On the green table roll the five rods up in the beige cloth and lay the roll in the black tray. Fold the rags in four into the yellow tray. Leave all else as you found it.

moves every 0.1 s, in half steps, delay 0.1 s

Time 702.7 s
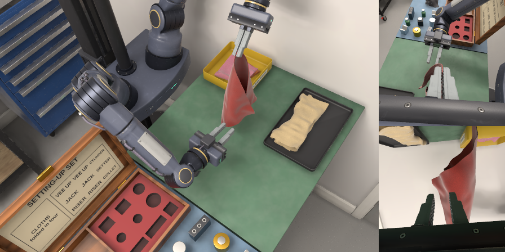C557 R504731396564514575424500565024e418669384 L511679422460568438416500554002e488643522

R499488503500492500500 L495498503500508500500
R500478504498486501500 L495500503500514500500e507502481
R501472506498482501500 L495500503500518500500
R503466505498480501500 L492500502500522500500
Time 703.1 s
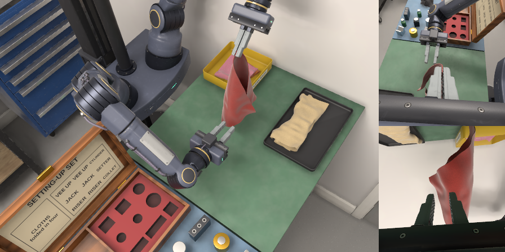C557 R504727397557515580419500558024e420669384 L511679423455568442421500561002e489643519

R503466505498478501500 L490500503500522500500
R501462506498476501500 L490498503500524500500
R501462506498476501500 L490498503500524500500
R501464506498476501500 L490500503500524500500
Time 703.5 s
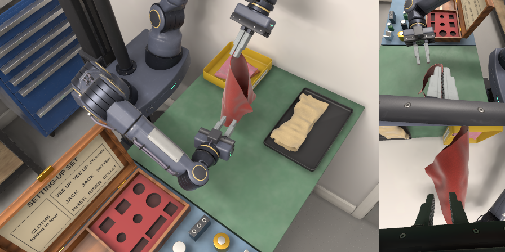C557 R505720398544516588410500544024e424671385 L509679423447568450431499573002e492646514

R501464506500476500500 L490500503500524500500
R502466508500478500500 L490500503500524500500
R501468506500480500503 L490500503500524500500
R500476504497484499500 L490500503500524500500
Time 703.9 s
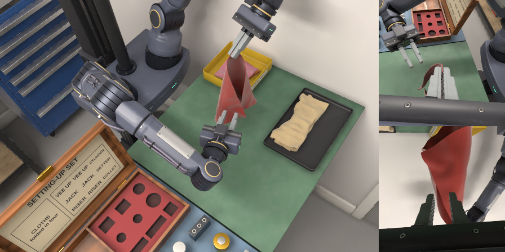C557 R506714398531517594405500531024e428674386 L508679423440568459443499582002e495648510

R499484503499490498500 L490500503500524500500
R499490503500496500500 L490500503500522500500
L492498502500520500500
L493498504500516500500
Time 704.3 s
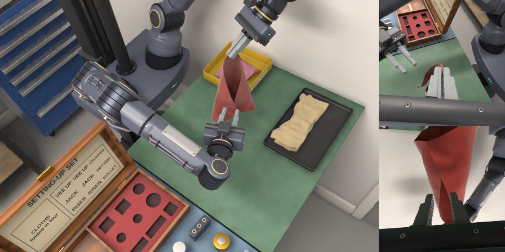C557 R506711399525518595403500525027e431676386 L507680424434568469457499590002e498651505

L495500503500512500500
hold
hold
hold
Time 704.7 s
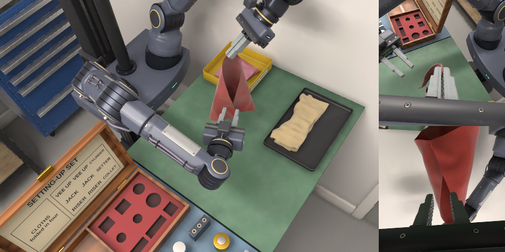C557 R506711399525518595403500525027e431676386 L506680424432568474463499593002e499653501

hold
hold
hold
hold
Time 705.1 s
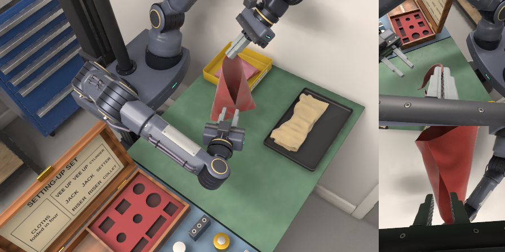C557 R506711399525518595403500525027e430676386 L506680424432568473463499593002e499653501

hold
hold
hold
hold
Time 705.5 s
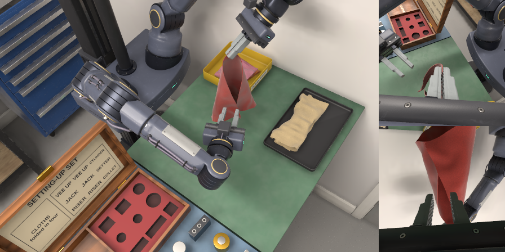C557 R506711399525518595403500525027e430676386 L506680424432568473463499593002e499653501

hold
hold
hold
hold
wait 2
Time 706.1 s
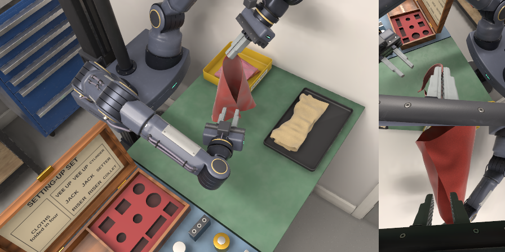C557 R506711399525518595403500525027e430676386 L506680424432568473463499593002e499653501

hold
hold
hold
hold
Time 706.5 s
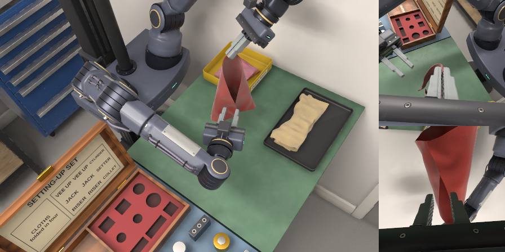C557 R506711399525518595403500525027e430676386 L506680424432568473463499593002e499653501

hold
hold
hold
hold
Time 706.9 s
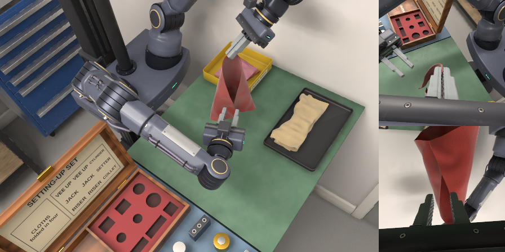C557 R506711399525518595403500525027e430676386 L506680424432568473463499593002e499653501

hold
hold
R501496506
R504494511
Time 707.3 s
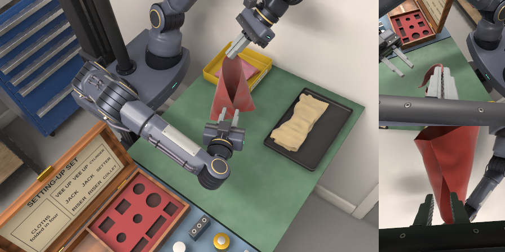C557 R506711399525518595403500525027e430676386 L506680424432568473463499593002e499653501

R510488517
R515486521
R518484526
R518484529
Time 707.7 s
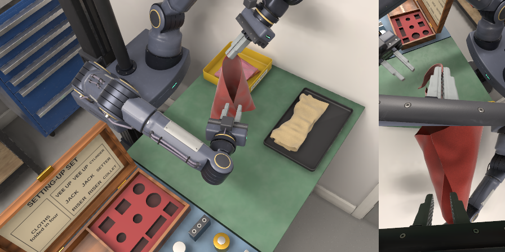C557 R509709402525518595403500525027e431675387 L506680424432568473463499593002e499653501

R516486530
R515488528
R510492529
R508496528
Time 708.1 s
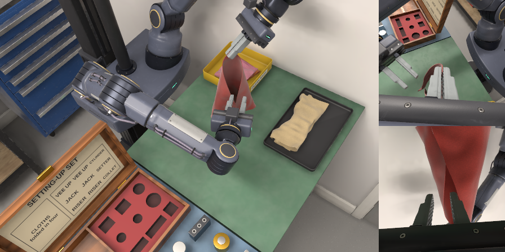C557 R513706408525518595403500525027e433673390 L506680424432568473463499593002e499653501

R506500529
R506500529
R506500529
R506500529
